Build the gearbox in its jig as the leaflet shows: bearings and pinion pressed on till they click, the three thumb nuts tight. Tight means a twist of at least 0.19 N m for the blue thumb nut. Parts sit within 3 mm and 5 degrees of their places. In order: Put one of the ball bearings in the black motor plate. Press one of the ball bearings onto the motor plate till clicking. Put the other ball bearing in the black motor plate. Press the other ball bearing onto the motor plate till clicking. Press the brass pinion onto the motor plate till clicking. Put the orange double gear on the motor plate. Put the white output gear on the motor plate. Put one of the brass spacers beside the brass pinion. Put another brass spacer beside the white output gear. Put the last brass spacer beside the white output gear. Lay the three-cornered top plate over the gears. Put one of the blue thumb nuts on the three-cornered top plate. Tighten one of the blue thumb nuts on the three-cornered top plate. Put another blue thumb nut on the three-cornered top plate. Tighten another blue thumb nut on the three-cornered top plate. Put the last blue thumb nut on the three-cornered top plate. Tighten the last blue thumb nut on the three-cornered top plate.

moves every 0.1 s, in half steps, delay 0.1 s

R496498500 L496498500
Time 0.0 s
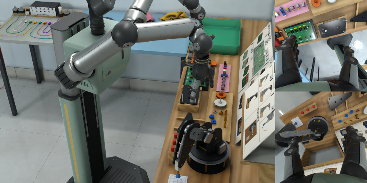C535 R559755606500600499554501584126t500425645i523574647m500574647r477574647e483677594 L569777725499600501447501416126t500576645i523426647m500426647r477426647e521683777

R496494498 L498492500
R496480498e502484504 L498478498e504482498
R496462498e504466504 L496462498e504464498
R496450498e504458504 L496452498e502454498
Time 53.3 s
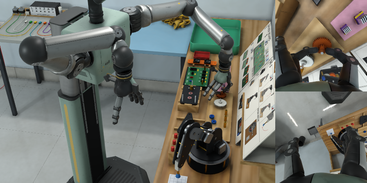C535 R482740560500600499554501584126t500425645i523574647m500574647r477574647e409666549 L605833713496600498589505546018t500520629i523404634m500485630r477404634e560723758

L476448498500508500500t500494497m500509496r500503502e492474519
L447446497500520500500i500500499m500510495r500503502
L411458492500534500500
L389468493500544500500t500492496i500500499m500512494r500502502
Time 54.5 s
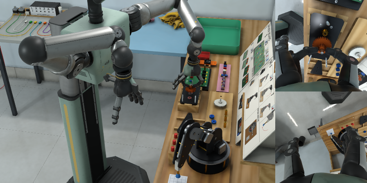C535 R482740560500600499554501584126t500425645i523574647m500574647r477574647e409666549 L562820709495600500599505487017t500520629i523411639m500485631r477412639e549719775

Lt500488493i500503501m500518489r500502501
Li500502501m500519488r500503501
hold
Lt500486492i500502502m500521487r500502501
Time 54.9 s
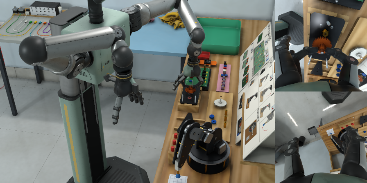C535 R482740560500600499554501584126t500425645i523574647m500574647r477574647e409666549 L561820709494600500599506487017t500520629i523415641m500485631r477414641e549720775

hold
Li500503502m500522486r500502502
L500500502t500485491m500522485r500503502
L502504502500496498500
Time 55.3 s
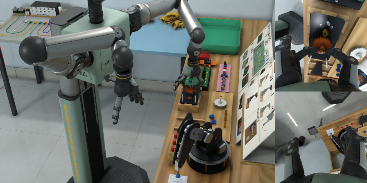C535 R482740560500600499554501584126t500425645i523574647m500574647r477574647e409666549 L562820709494600500599506488017t500520630i523417643m500486631r477416642e549720775

L502506500t500484490i500503501m500523484r500503501
L500504500
L498502500i500503501m500524483r500503501
L498504500
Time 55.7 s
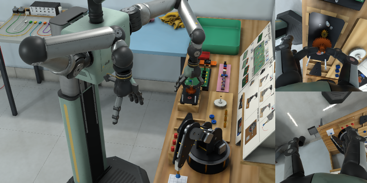C535 R482740560500600499554501584126t500425645i523574647m500574647r477574647e409666549 L562821709495600500599505489017t500520630i523420644m500486631r477420644e549720774

L498506500
L498504500
L500504502
hold
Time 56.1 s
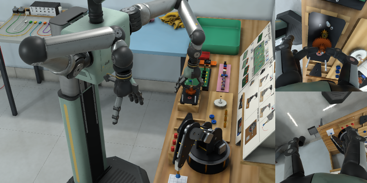C535 R482740560500600499554501584126t500425645i523574647m500574647r477574647e409666549 L562823709495600500599505489017t500520630i523421644m500486631r477422644e549720774

hold
L500498500500500500500
hold
hold
L498502500
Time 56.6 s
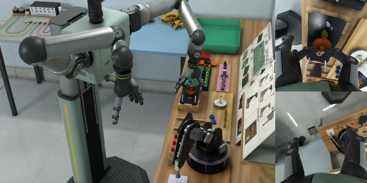C535 R482740560500600499554501584126t500425645i523574647m500574647r477574647e409666549 L562823709495600500599505489017t500520630i523421644m500486631r477422644e549720774

L496506500
L496506502
L496504502
hold
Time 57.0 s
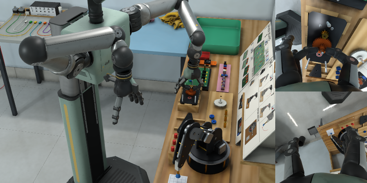C535 R482740560500600499554501584126t500425645i523574647m500574647r477574647e409666549 L562824709495600500599505489017t500520630i523421644m500486631r477422644e550721774

hold
L498500500500498500500t500491495m500513493
L498500500500496500500t500499500m500501500
L498500500500500500500t500501500m500499500
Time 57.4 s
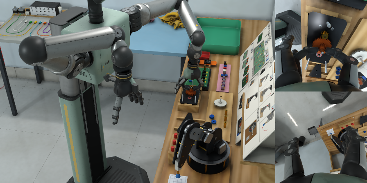C535 R482740560500600499554501584126t500425645i523574647m500574647r477574647e409666549 L562824709495600500599505490017t500520630i523421644m500486631r477422644e549721774

hold
L498500502500502500500t500502500m500499500
Lt500503500m500498500
Lt500505500i500498499m500494500r500498499
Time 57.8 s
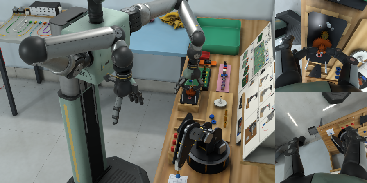C535 R482740560500600499554501584126t500425645i523574647m500574647r477574647e409666549 L562824709495600500599505490019t500521630i523421644m500484631r477422644e549721774

Lt500507500i500488494m500490500r500489494
Lt500505500i500483490r500486492
Lt500503500m500495500r500483490
L498496500t500501500i500488491r500486491
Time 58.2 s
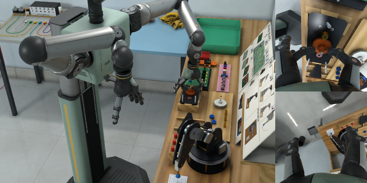C535 R482740560500600499554501584126t500425645i523574647m500574647r477574647e409666549 L562824710495600500599505489032t500526629i523412640m500477631r477414640e549721774

L498476500i500491494r500490493
L500454498r500495495
Re502500500 L517452490500490500500t500499500i500496497e505482493
L538464480500476502500r500498498e520480476
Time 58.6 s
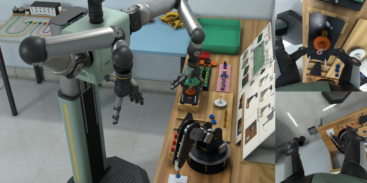C535 R482740560500600499554501584126t500425645i523574647m500574647r477574647e409666549 L562819709495600500599505490035t500527629i523399631m500475631r477399631e548720775

L569478467500460502500r500498498e532484459
L592492455500446500500e543486444
L604496450502440500500
L602496452502442500500
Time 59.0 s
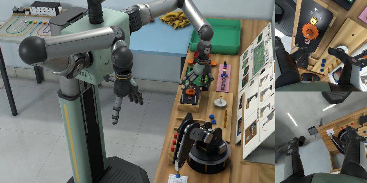C535 R482740560500600499554501584126t500425645i523574647m500574647r477574647e409666549 L579814701495600498597505524034t500527629i523398629m500475631r477401633e557715763

L592510455500446500500r500497498
L579526462500454498500
L550536477500470498500r500496496
L517540492500488498500
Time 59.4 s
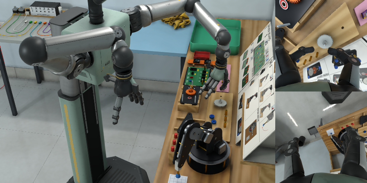C535 R482740560500600499554501584126t500425645i523574647m500574647r477574647e409666549 L597817693496600498582505556034t500527629i523398629m500475631r477400632e563716752

L502528502
L498510502
hold
hold
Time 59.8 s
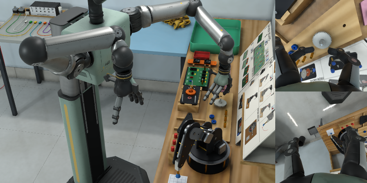C535 R482740560500600499554501584126t500425645i523574647m500574647r477574647e408666549 L600823692496600497579504561034t500527629i523398629m500475631r477398629e565719749

hold
L496514500t500499500m500501500
L494532501500498500500
L496538500
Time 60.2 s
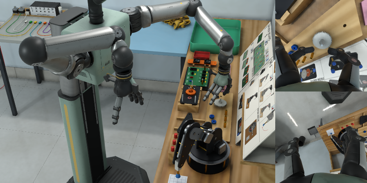C535 R482740560500600499554501584126t500425645i523574647m500574647r477574647e409666549 L600825692497600497579504561034t500526629i523398629m500475631r477398629e565720749

L498534500
L498522500
L498510500
Le503496492
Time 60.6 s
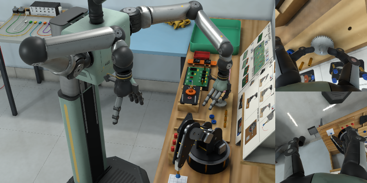C535 R482740560500600499554501584126t500425645i523574647m500574647r477574647e409666549 L600832692496600497579504561033t500526629i523398629m500476631r477398629e565723747

L498500500
hold
hold
Lt500499500m500502500
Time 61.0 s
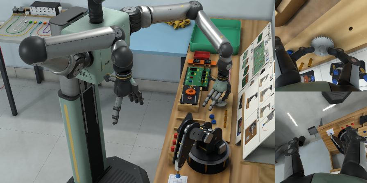C535 R482740560500600499554501584126t500425645i523574647m500574647r477574647e409666549 L600833692496600497579504561033t500526629i523398629m500476631r477398629e566723746

Lt500496500m500505500
Lm500505500
Lt500496500m500505500
Lt500497500m500505500
Lt500497500m500505500
